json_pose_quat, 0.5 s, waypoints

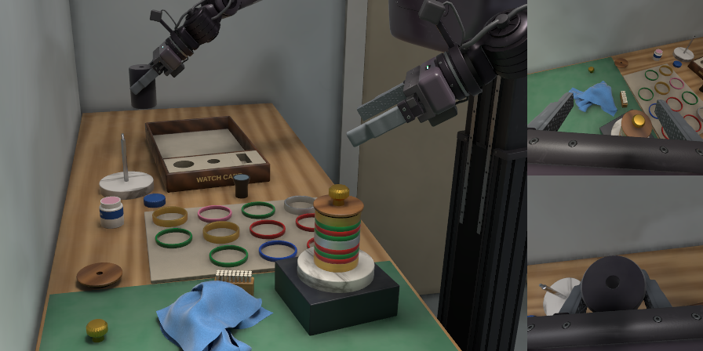R 576 -470 203, 74 -20 -65, -26 -97 0, 59. L 458 332 323, 67 -51 -54, -61 -79 -1, 110. Base. Camera 922 1054 587, -37 -85 -37, -91 40 0
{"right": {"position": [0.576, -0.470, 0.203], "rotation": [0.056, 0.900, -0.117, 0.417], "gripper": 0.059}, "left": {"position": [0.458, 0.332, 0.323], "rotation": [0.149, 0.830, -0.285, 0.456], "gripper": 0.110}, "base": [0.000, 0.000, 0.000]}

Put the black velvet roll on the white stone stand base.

{"right": {"position": [0.660, -0.335, 0.187], "rotation": [0.052, 0.901, -0.110, 0.417], "gripper": 0.053}}
